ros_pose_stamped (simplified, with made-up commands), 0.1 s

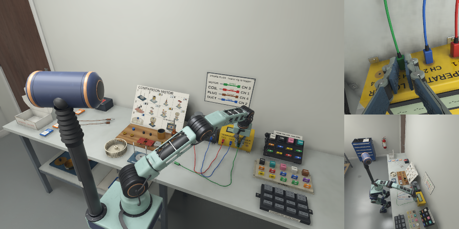R 642 -384 61, 26 0 -96, 1 100 0, 13. Base. Camera -459 -379 909, 79 32 -53, 38 -92 0
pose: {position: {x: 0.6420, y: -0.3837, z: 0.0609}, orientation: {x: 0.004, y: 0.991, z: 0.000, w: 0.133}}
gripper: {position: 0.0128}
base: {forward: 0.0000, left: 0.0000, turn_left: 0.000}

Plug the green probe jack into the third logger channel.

pose: {position: {x: 0.6400, y: -0.3828, z: 0.0609}, orientation: {x: 0.004, y: 0.991, z: 0.000, w: 0.133}}
gripper: {position: 0.0290}
base: {forward: -0.0001, left: 0.0000, turn_left: 0.000}
